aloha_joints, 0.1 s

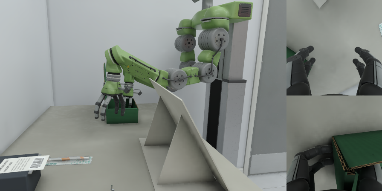R joints -8 -13 49 77 140 132 56, 494 -100 -2, 12 16 -98, 6 98 17, 8, tips 18 -10 125, 18 14 127, -18 16 126, -18 -8 127. L joints 13 16 54 47 125 143 -21, 599 314 100, 10 0 -99, 67 74 7, 108, tips 18 61 147, 18 -62 147, -18 -62 147, -18 63 147. Torso joints 630. Base. Camera 605 1213 364, -16 -97 -20, -99 16 1
[0.230, 0.271, 0.940, 0.819, 2.181, 2.497, -0.373, 0.85, 0.018, 0.061, 0.147, 0.018, -0.062, 0.147, -0.018, -0.062, 0.147, -0.018, 0.063, 0.147, -0.148, -0.220, 0.849, 1.349, 2.440, 2.311, 0.985, 0.07, 0.018, -0.010, 0.125, 0.018, 0.014, 0.127, -0.018, 0.016, 0.126, -0.018, -0.008, 0.127, 0.630, 0.000, 0.000, 0.000]

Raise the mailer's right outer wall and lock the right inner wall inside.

[0.230, 0.271, 0.940, 0.819, 2.181, 2.497, -0.373, 0.74, 0.018, 0.056, 0.147, 0.018, -0.052, 0.147, -0.018, -0.052, 0.147, -0.018, 0.051, 0.147, -0.146, -0.219, 0.848, 1.349, 2.443, 2.310, 0.985, 0.10, 0.018, -0.013, 0.125, 0.018, 0.017, 0.127, -0.018, 0.019, 0.126, -0.018, -0.011, 0.127, 0.630, 0.000, 0.000, 0.000]
